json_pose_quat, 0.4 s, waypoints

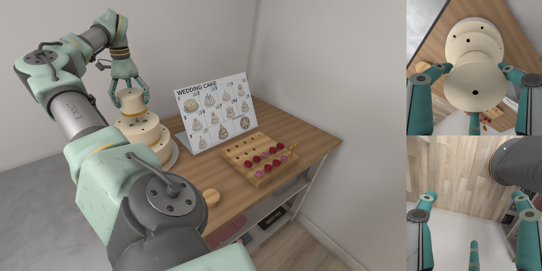R 386 -350 358, 0 0 -100, 0 100 0, 142, tips 0 -82 147, 71 41 147, -71 41 147. L 24 787 287, 0 0 -100, 2 100 0, 92, tips 0 56 147, 46 -25 147, -46 -25 147. Base. Head 70 37. Camera 52 84 611, 27 75 -60, 94 -34 0
{"right": {"position": [0.386, -0.350, 0.358], "rotation": [0.000, -0.001, -1.000, 0.000], "gripper": 0.142, "thumb": [0.000, -0.082, 0.147], "index": [0.071, 0.041, 0.147], "middle": [-0.071, 0.041, 0.147]}, "left": {"position": [0.024, 0.787, 0.287], "rotation": [0.001, 0.011, 1.000, -0.001], "gripper": 0.092, "thumb": [0.000, 0.056, 0.147], "index": [0.046, -0.025, 0.147], "middle": [-0.046, -0.025, 0.147]}, "base": [0.000, 0.000, 0.000], "head": [1.223, 0.645]}

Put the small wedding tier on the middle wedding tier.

{"right": {"position": [0.385, -0.350, 0.358], "rotation": [0.001, -0.001, -1.000, 0.000]}, "left": {"position": [0.023, 0.785, 0.271], "gripper": 0.076, "thumb": [0.000, 0.047, 0.147], "index": [0.034, -0.018, 0.146], "middle": [-0.034, -0.018, 0.145]}, "head": [1.221, 0.646]}
